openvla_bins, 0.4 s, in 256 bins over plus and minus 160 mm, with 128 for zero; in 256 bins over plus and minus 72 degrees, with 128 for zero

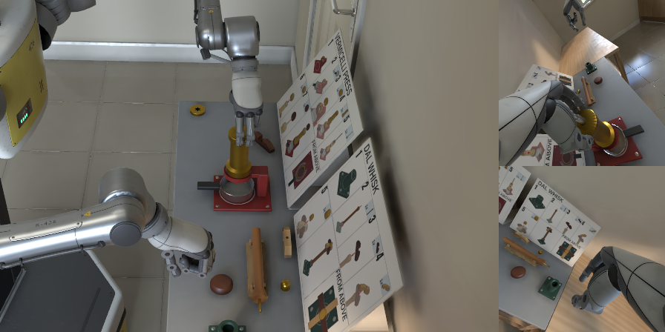R -111 193 1444, -5 74 68, 100 4 2, 17, tips 15 28 134, 17 74 135, 6 47 80, -11 43 71. L -20 -79 1838, -5 72 69, -20 -68 70, 48, tips 13 -17 134, 26 -81 135, 6 -81 135, -11 -46 60. Camera 1397, 5 -73 -68

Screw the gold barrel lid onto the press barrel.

129 128 128 128 128 128 40 128 128 128 128 128 128 128 128 128 128 128 128 127 128 128 123 184 180 81 128 127 127 128 128 128 128 128 128 128 128 128
